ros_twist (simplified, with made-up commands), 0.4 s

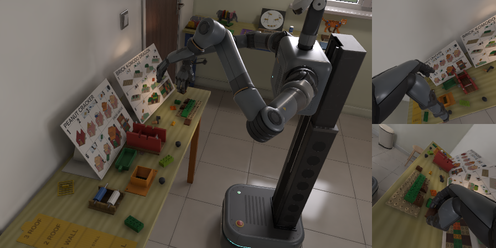R 560 -297 64, 0 1 -100, 36 93 1, 22, tips 17 27 123, 25 64 124, 6 68 125, -13 42 57. L 543 246 423, 0 0 -100, -100 0 0, 96, tips 17 13 122, 29 -106 123, 6 -107 125, -18 -107 121. Camera 424 1286 977, 5 -81 -59, -99 -12 7

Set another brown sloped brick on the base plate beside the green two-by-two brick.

right_twist: {linear: {x: -0.161, y: 0.101, z: 0.033}, angular: {x: 0.07, y: 0.04, z: 0.28}}
right_gripper: {position: 0.007}
right_thumb: {thumb_x: -0.004, thumb_y: 0.000, thumb_z: 0.000}
right_index: {index_x: 0.000, index_y: 0.000, index_z: 0.000}
right_middle: {middle_x: 0.000, middle_y: 0.000, middle_z: 0.000}
right_ring: {ring_x: 0.000, ring_y: 0.004, ring_z: -0.004}
left_twist: {linear: {x: 0.000, y: 0.000, z: 0.000}, angular: {x: 0.00, y: 0.00, z: 0.00}}
left_gripper: {position: 0.096}
left_thumb: {thumb_x: 0.000, thumb_y: 0.000, thumb_z: 0.000}
left_index: {index_x: 0.000, index_y: 0.000, index_z: 0.000}
left_middle: {middle_x: 0.000, middle_y: 0.000, middle_z: 0.000}
left_ring: {ring_x: 0.000, ring_y: 0.000, ring_z: 0.000}
